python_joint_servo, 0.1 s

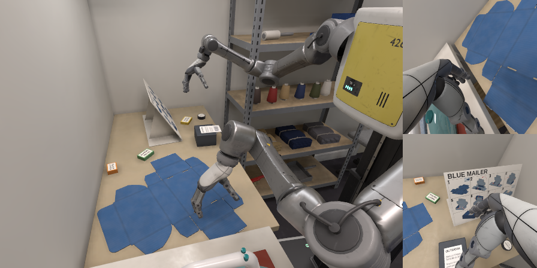R joints 7 55 20 100 57 -93 39, 517 -620 308, -9 41 -91, 81 -50 -30, 104, tips 9 -10 133, 25 112 135, 6 113 135, -11 113 131. L joints 48 22 -75 106 27 -103 87, 526 16 151, -24 18 -95, -97 -10 22, 104, tips 9 10 133, 25 -112 135, 6 -113 135, -11 -113 131. Torso joints 905. Base. Camera 644 498 700, -12 -85 -51, -99 14 0
right.servo_j([0.117, 0.957, 0.347, 1.739, 1.000, -1.629, 0.680])
right.gripper.move(0.104)
right.move_thumb(0.009, -0.010, 0.133)
right.move_index(0.025, 0.112, 0.135)
right.move_middle(0.006, 0.113, 0.135)
right.move_ring(-0.011, 0.113, 0.131)
left.servo_j([0.835, 0.389, -1.312, 1.858, 0.467, -1.792, 1.518])
left.gripper.move(0.104)
left.move_thumb(0.009, 0.010, 0.133)
left.move_index(0.025, -0.112, 0.135)
left.move_middle(0.006, -0.113, 0.135)
left.move_ring(-0.011, -0.113, 0.131)
torso.move(0.905)
base.move(0.000, 0.000, 0.000)

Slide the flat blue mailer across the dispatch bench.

right.servo_j([0.274, 0.805, 0.101, 1.600, 0.771, -1.621, 0.765])
right.move_middle(0.007, 0.113, 0.135)
left.servo_j([0.834, 0.390, -1.311, 1.860, 0.468, -1.792, 1.518])
